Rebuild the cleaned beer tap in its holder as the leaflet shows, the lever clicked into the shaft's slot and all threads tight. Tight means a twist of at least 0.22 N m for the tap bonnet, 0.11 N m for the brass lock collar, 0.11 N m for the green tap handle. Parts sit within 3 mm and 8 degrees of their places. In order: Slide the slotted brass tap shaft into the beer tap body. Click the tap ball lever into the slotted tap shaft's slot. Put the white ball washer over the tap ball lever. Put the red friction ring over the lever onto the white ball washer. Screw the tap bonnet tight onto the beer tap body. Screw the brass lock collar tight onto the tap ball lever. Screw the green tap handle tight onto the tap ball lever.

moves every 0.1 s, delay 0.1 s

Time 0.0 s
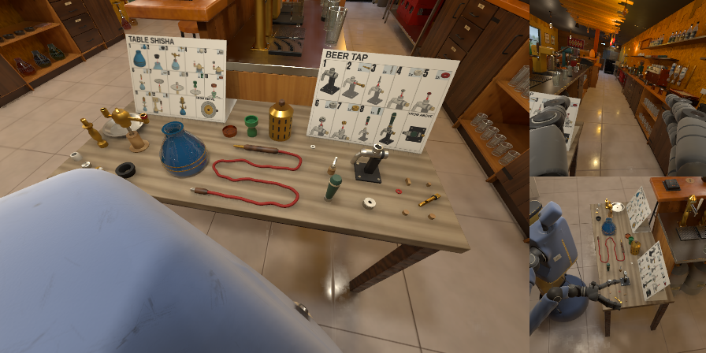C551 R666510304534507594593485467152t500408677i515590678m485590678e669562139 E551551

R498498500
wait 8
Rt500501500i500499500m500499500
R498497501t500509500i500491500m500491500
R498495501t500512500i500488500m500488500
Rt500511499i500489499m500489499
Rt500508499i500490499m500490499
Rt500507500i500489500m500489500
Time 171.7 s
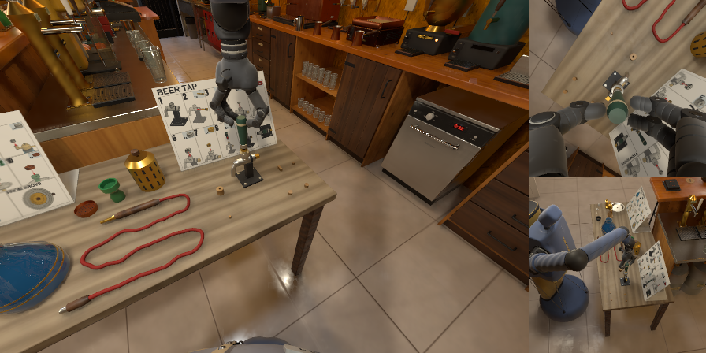C545 R482575378500600500403500524034t500471658i515527660m485527660e577458329 E502545

R499499499500449499500
R499499499500448499500e490486489
R499499499500447500500
R499499499500447500500e491486487
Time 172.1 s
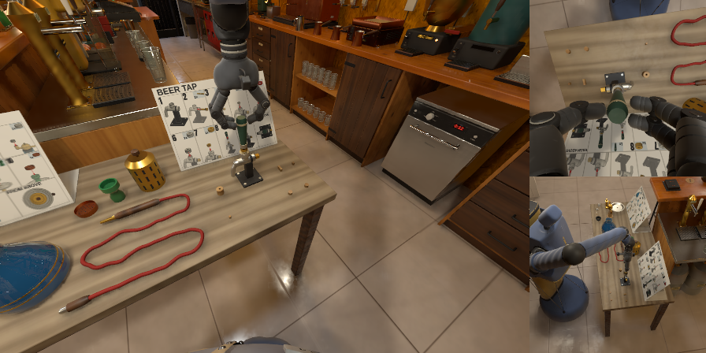C545 R482575378500600500413500451034t500471658i515527660m485527660e573452324 E502545

R499499499500447500500
R499498499500447500500e488486486
R499499499499447500500
R499499499500447500500e486486486
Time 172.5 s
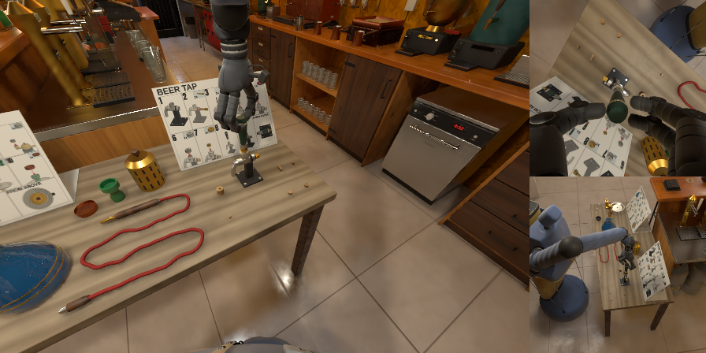C545 R482575378500600500471500404034t500471658i515527660m485527660e568446318 E502545

R499499499500447500500
R500498499500448500500e486487486
R500499499500447500500
R499499499500447500500e484488485
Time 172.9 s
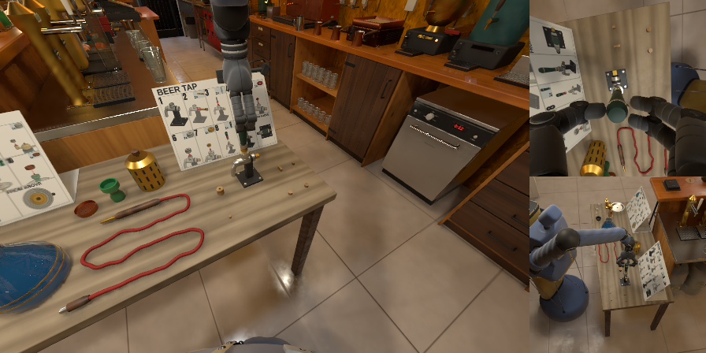C545 R482575378500600500545500411034t500471658i515527660m485527660e562440312 E502545

R499499499500447500500
R499498499500447500500e482489485
R499498499500447500500
R499499499499446500500e480491486
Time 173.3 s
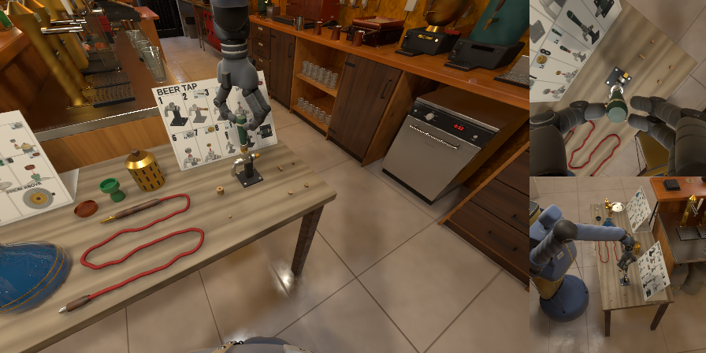C545 R482575378500600500595500468034t500471658i515527660m485527660e554435305 E502545

R499499499499445500500
R500499499500445500500
R500498499500446501500t500505500i500496500m500496500
R499499499500454501500t500506500i500495500m500495500e495499499
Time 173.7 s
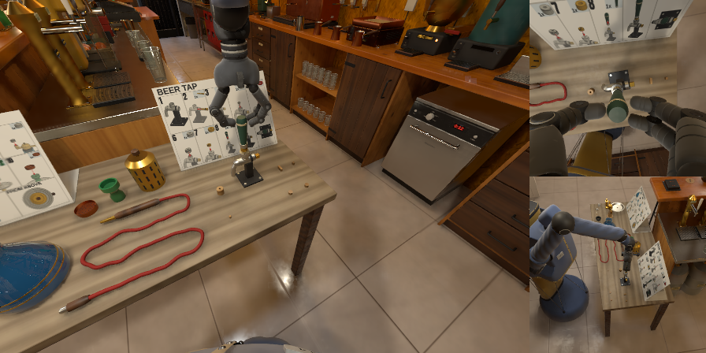C545 R482575378501600500589499545033t500471658i515527660m485527660e546431298 E502545

R499499499500464500500i500495500m500495500e510505510
R500500500500478500500t500498500i500495500m500495500e515508514
R500499500500490500500i500495500m500495500e511507511
R499499499500497500500i500501500m500495500
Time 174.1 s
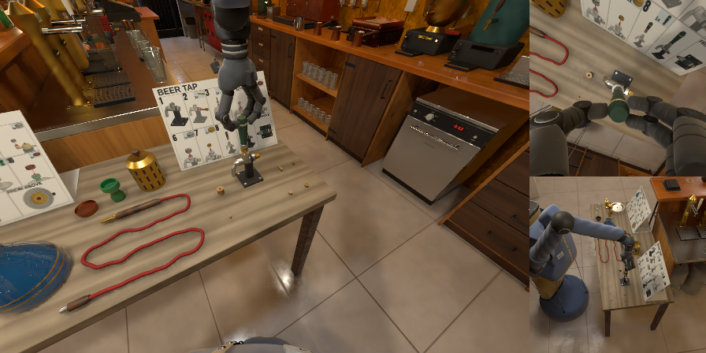C545 R482575378500600500560500580025t500473659i515521660m485521660e550432301 E502545

Ri500502500m500495500
Rt500502500i500499500m500500499
Rt500504499i500496499m500499499
R499499499500502500500t500504499m500498499
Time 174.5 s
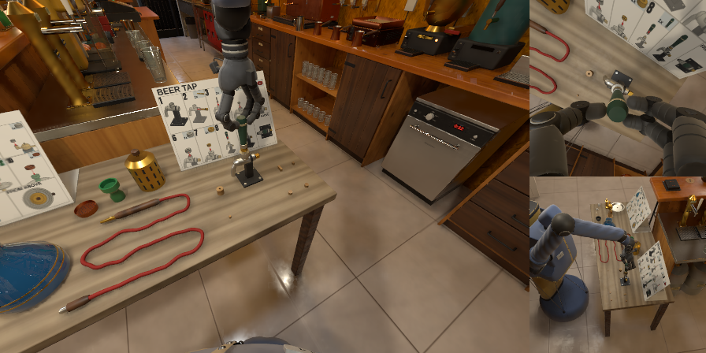C545 R482575378500600500559500580024t500473659i515521660m485519660e550433301 E502545

R499500499500513500500t500504499m500497499e517512518
R499500499500526500500t500504498i500496498e528518528
R499501499500540500500t500504498m500496498
R498501499500549499500t500505498i500495498m500496498
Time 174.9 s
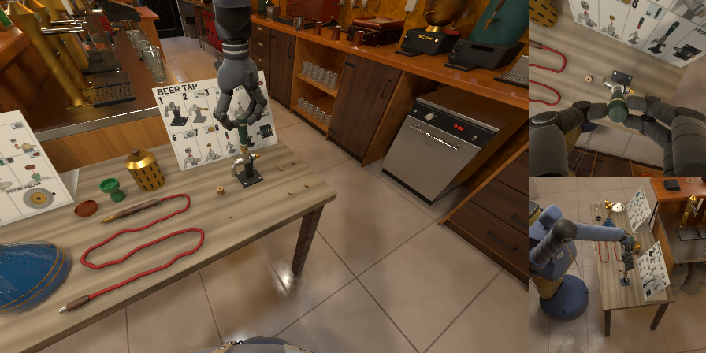C545 R482575378499600500583501556022t500474658i515520660m485518660e559438309 E502545

R498500499500553499500m500496498
R498500499500554499500t500506498
R499500499501554500500
R499500499501553500500i500495498e513516517
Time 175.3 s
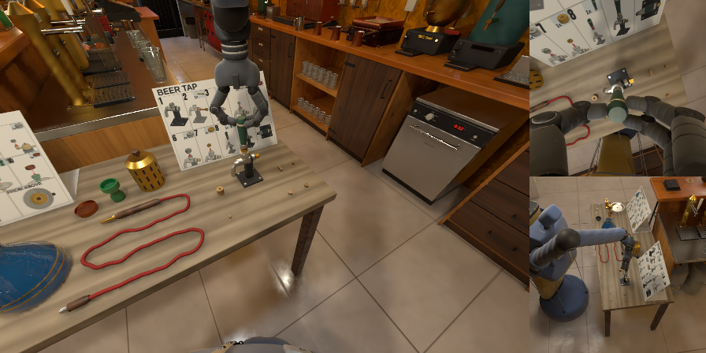C545 R482575378500600500598500483022t500474658i515520660m485518660e566444316 E502545

R499500499500553500500
R499500499500554500500
R499500500500553500500e510516516
R499500499500553500500
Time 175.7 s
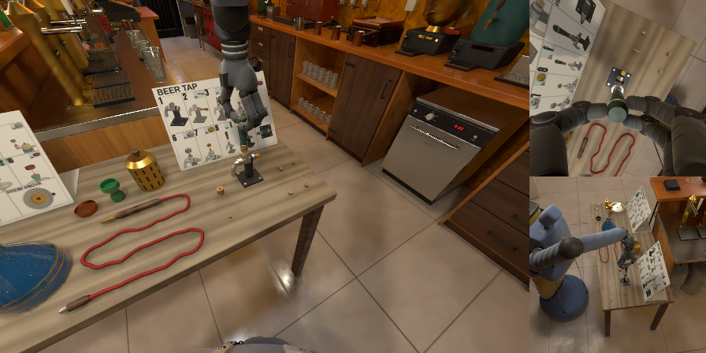C545 R482575378499600500559500419022t500474658i515520660m485518660e572450322 E502545

R499500499500553499500
R500500499500552500500e508517514
R500500499500551500500
R500500499501551500500
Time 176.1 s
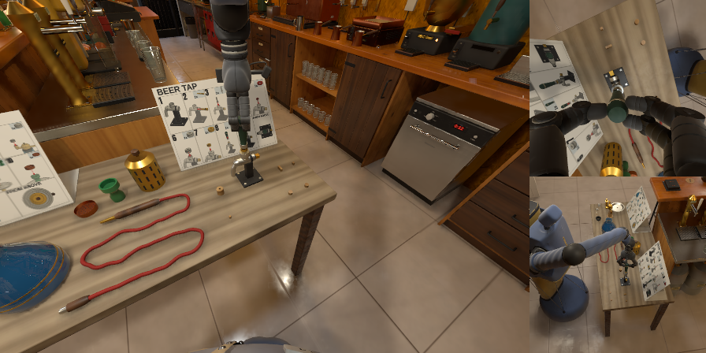C545 R482575378499600500488500401022t500474658i515520660m485518660e576456327 E502545

R500500499500551499500e506516514
R500500498500550500500
R500500498500550500500e506515512
R500500498500550500500
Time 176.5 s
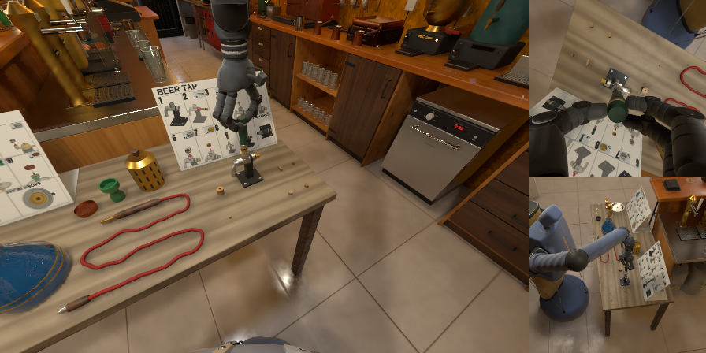C545 R482575378499600500425499434022t500474658i515520660m485518660e579462332 E502545

R499500498500551499500e503514511
R499500497501551499500
R499500497501551500500e504514510
R499500497500551500500
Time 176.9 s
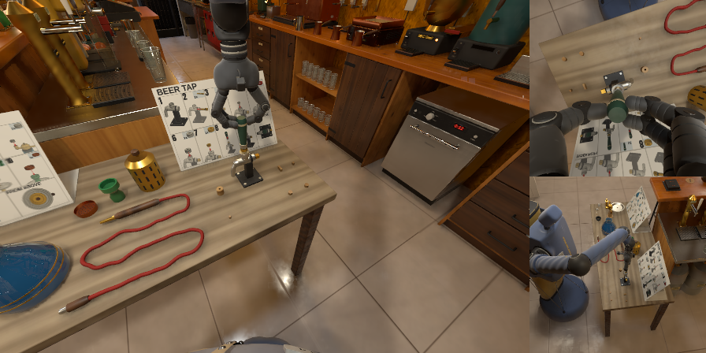C545 R482575378500600500400500503022t500475658i515520660m485518660e581468336 E502545

R499500497500550500500
R499500497500550500500e502514509
R498500497500551500500
R498500497500549500500e499508506
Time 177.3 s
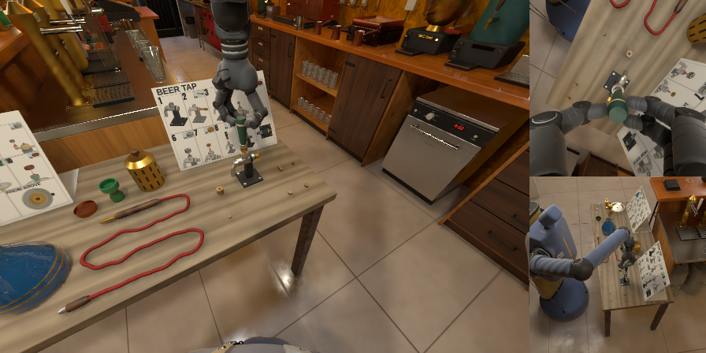C545 R482575378499600500427500569022t500475658i515520660m485519660e583473340 E502545

R498500497500543499500e495492496
R498500497500534499500t500504499i500496499m500496499e491479487
R498500497500521500500t500501500i500499500m500499500
R498500498500509500500t500499500i500501500m500501500e498495497
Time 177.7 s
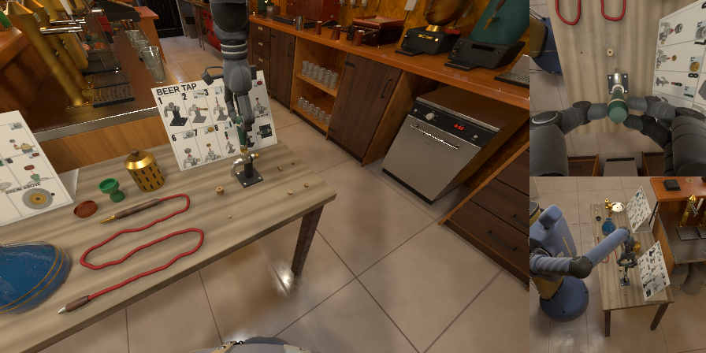C545 R482575378500600500470500595023t500475659i515521660m485519660e581468337 E502545

R498501499500502500500t500497500i500502500m500502500
Rt500496500i500503500m500503500
R498500498t500495500i500505500m500506500
Rt500498500m500507500
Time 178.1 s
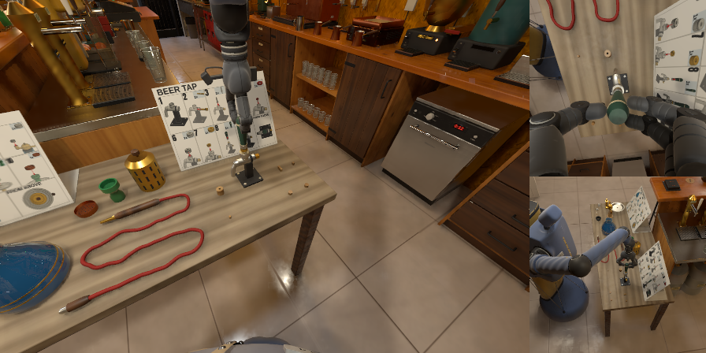C545 R482576378500600500472500596030t500471658i515524660m485522660e581468336 E502545

Rt500501500i500503500
Rm500502500
R499498499500492500500t500501500
R499497499500479500500
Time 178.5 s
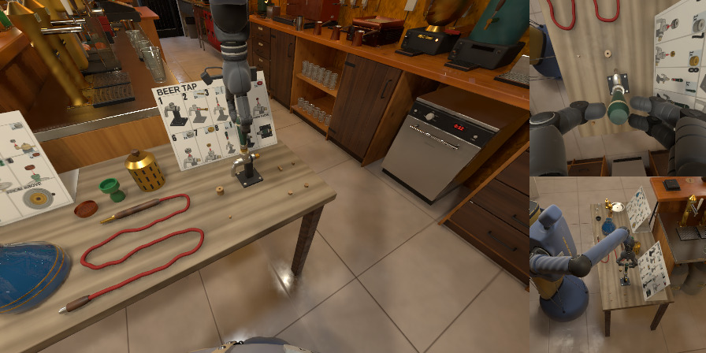C545 R482576378500600500468500595033t500471658i515527660m485527660e581468336 E502545

R499497499500466500500e496491494
R499498499500456500500
R499498499500451500500e494487491
R500499499500450500500
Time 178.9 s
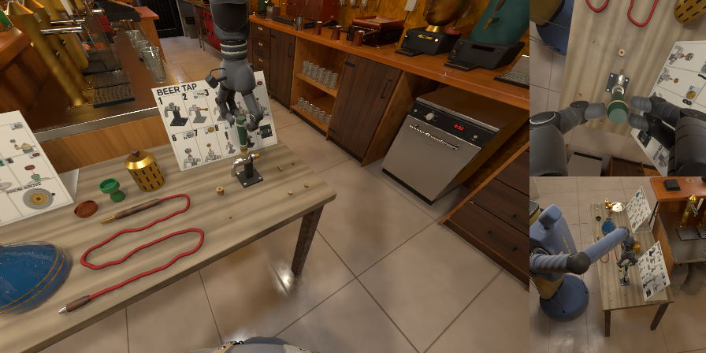C545 R482575378500600500421500561033t500471658i515527660m485527660e579463333 E502545

R499498499500449500500e493487490
R499499499500449500500
R499499499500449500500e492487489
R500499500500449500500
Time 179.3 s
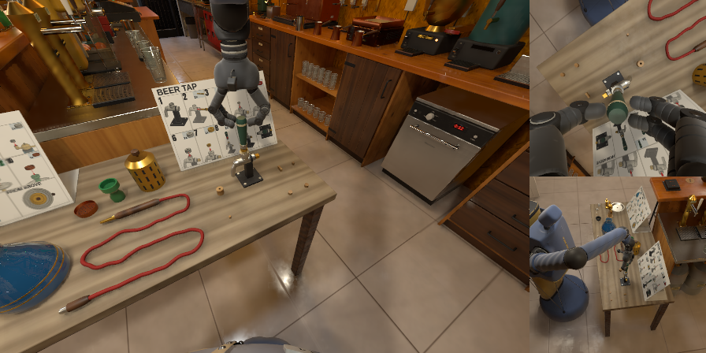C545 R482575378500600500400500492033t500471658i515527660m485527660e576457328 E502545

R499498499500448500500e490486488
R499498499500447500500
R499499499500447500500e489486488
R499499499500447500500
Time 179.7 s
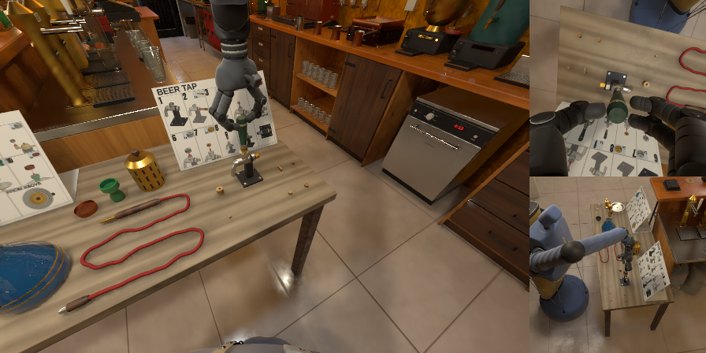C545 R482575378500600500434500425033t500471658i515527660m485527660e572451323 E502545

R499499499500447500500
R499499499500447500500e488487487
R500499499500447500500
R499498499500447500500e485486485
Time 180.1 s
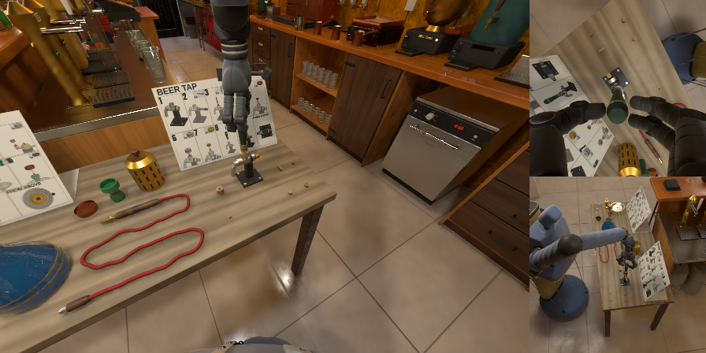C545 R482575378500600500505500400033t500471658i515527660m485527660e567445317 E502545

R499499499500447500500
R499499499500447500500e484488486
R499499499500447500500
R500498499500447500500e484488485
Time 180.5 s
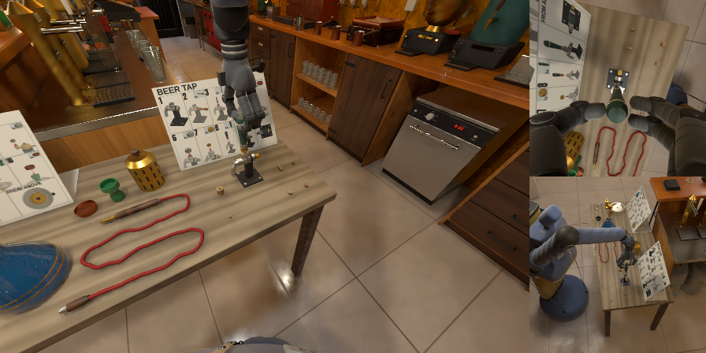C545 R482575378500600500573499431033t500471658i515527660m485527660e560439310 E502545

R499499499500447500500
R499499499500447501500e482490486
R499499499499447500500
R500498499500447500500
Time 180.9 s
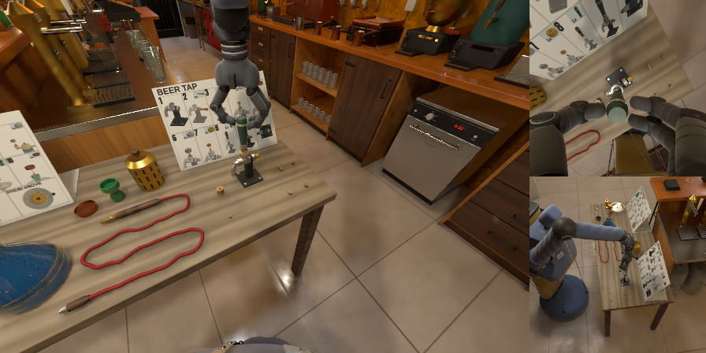C545 R482575378500600500600500502033t500471658i515527660m485527660e552434303 E502545

R499499499500446500500e480492486
R500499499500448500500t500505500i500495500m500495500
R499499499500455500500e499501502
R499498499500467500500i500495500m500495500e517508514
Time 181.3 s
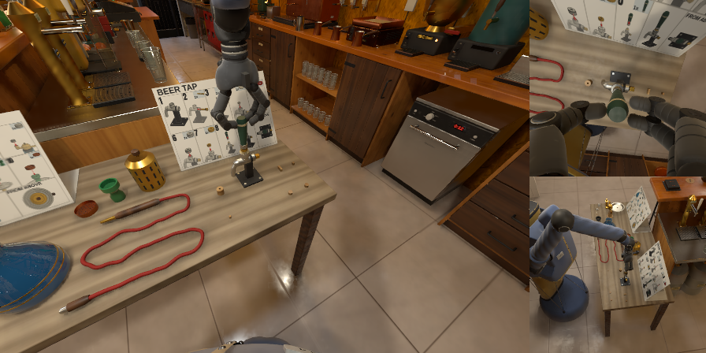C545 R482575378501600500573499568027t500474659i515524660m485524660e546431299 E502545

R500499500499481501500t500498500i500495500m500495500e518509515
R500500499499491500500i500500499m500495500e508506510
R499499499i500501500m500495500
Rm500495500
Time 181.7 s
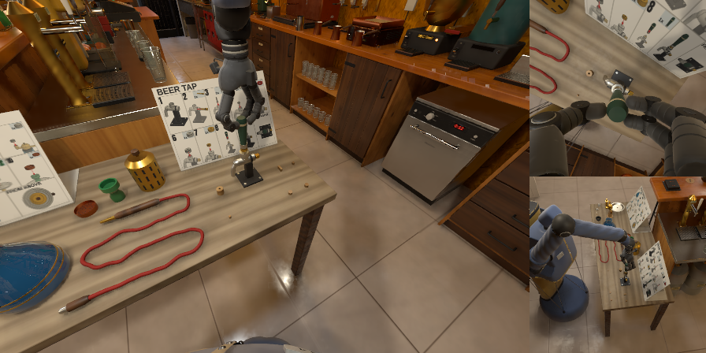C545 R482575378500600499559500581026t500472659i515522660m485519660e551433302 E502545

Rt500503499i500498500m500499499
Rt500505498i500496499m500498498
R499499499501504500500t500507497i500495498m500496497e506505507
R498500499501516500500t500505498m500496498e522514521
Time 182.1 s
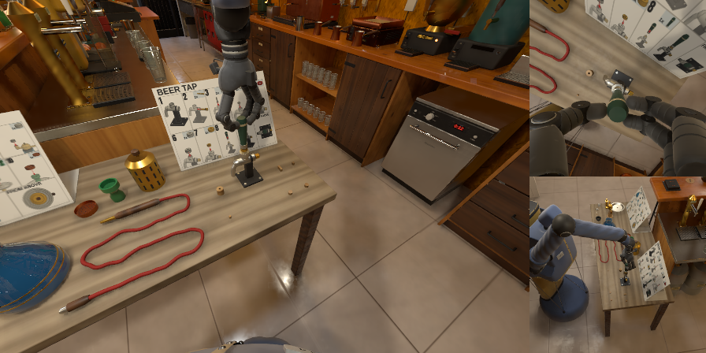C545 R482575378500600500561500579023t500474658i515521660m485518660e552434303 E502545

R499500499500530500500e528519527
R499500499500542500500i500495498m500495498
R498501499500550500500t500506498
R498500499500553500500t500507498m500495498
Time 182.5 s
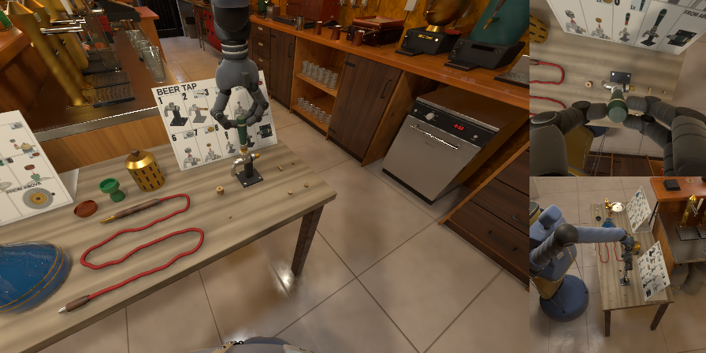C545 R482575378500600500593500536023t500474658i515520660m485518660e562440312 E502545

R499500499500553500500
R499501499500554499500i500495498e512515517
R499501499500554499500
R499500499500554500500
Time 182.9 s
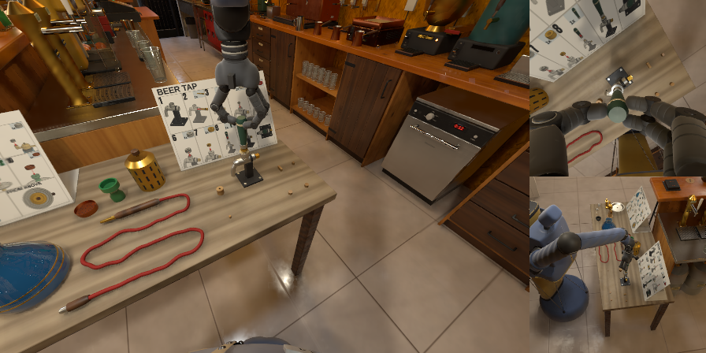C545 R482575378500600500592500461022t500475658i515520660m485518660e568446319 E502545

R500500500501553500500e512517517
R500500499501553500500
R499500499500553500500e509516515
R500500499500552500500
